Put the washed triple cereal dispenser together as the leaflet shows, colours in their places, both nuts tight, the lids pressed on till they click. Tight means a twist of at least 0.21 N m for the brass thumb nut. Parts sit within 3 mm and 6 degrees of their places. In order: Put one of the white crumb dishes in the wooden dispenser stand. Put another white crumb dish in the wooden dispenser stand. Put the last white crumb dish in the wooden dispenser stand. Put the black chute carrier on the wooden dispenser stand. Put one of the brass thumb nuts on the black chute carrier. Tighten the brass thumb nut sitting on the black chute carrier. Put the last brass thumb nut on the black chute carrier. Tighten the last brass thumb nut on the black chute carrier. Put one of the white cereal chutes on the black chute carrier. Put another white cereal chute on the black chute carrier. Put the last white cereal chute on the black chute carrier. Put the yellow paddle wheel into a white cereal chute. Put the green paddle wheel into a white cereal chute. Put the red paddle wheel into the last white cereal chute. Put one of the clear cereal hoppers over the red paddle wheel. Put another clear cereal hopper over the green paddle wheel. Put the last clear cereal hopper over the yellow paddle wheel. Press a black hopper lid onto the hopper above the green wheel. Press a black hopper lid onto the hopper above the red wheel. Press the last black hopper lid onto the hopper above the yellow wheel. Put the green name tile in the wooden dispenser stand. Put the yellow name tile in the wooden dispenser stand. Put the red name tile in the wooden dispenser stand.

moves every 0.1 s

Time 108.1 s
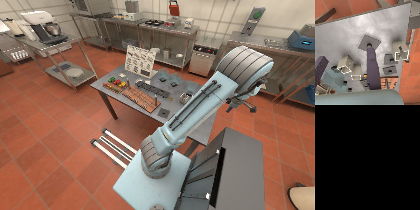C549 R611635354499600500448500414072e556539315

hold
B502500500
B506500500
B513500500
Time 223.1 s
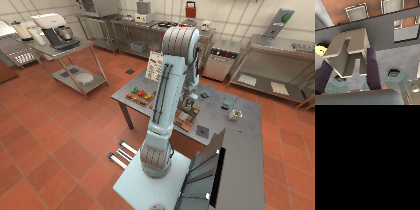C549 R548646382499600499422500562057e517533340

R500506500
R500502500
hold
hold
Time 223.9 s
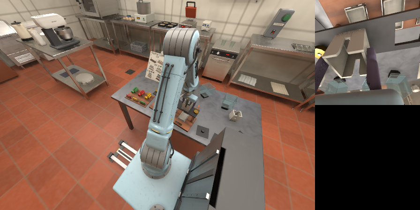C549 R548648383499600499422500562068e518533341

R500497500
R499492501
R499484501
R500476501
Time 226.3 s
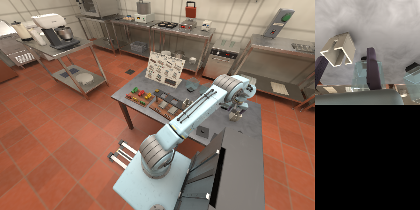C549 R639663375500600499406500533072e574575340

R540515497501496500500
R530511498500497500500
R518506500500498499500
hold
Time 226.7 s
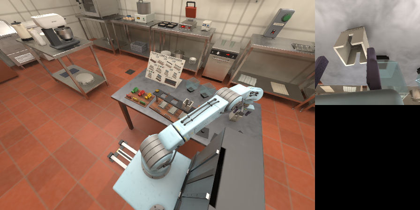C549 R651667375500600500404500529072e582592338

R502500500
hold
hold
R502506506
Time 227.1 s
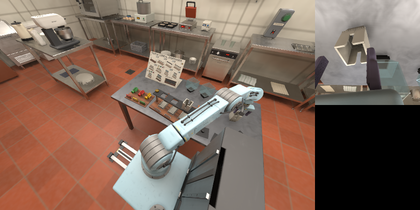C549 R651667375500600500404500529072e582592338

R505512511501500501500
R504518509
R503518502
R502515500
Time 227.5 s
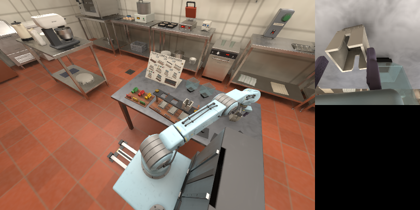C549 R653674378499600501404499529072e584602339

R502511500
R501507499
hold
R500500500
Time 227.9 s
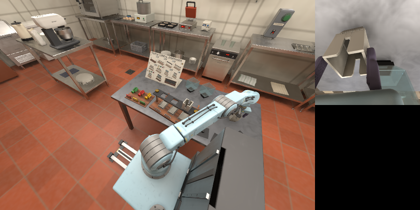C549 R653677377499600501404499529072e584605339

R500500501500500500460
R500500501500500500460
R500500500500500500460
R500500500500500500460
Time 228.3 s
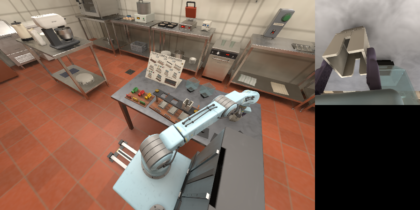C549 R653677378499600501404499529057e584605339

R500500500500500500490
R500500500500500500490
R500500500500500500490
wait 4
R500492500
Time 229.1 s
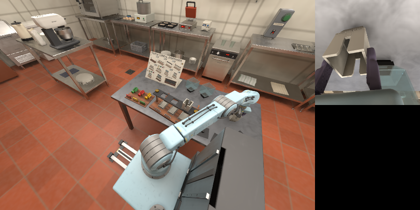C549 R653677378499600501404499529057e584606339

R500484500
R500481500
R500484500
R500491500
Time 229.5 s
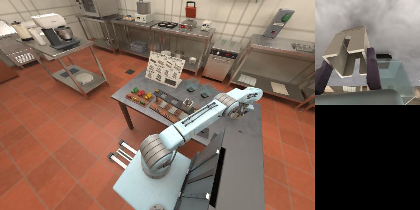C549 R653670378499600501404499529057e584601339

R500496500
hold
hold
B505500500
B515500500
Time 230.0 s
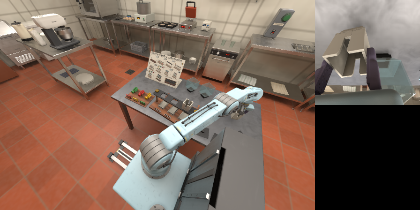C549 R653669378499600501404499529057e583601339

B526500500
B528500500
B519500500
hold
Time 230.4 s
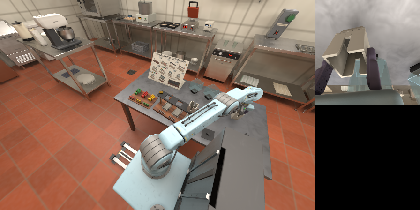C549 R653669378499600501404499529057e584601338

hold
hold
hold
hold
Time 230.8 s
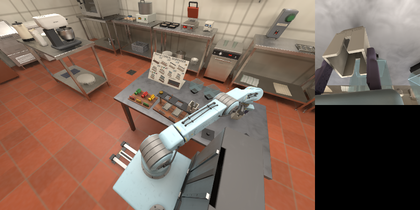C549 R653669378499600501404499529057e584601339

R498499500
R489496503500501500500
R478492506500502500500
R467487509500502500500
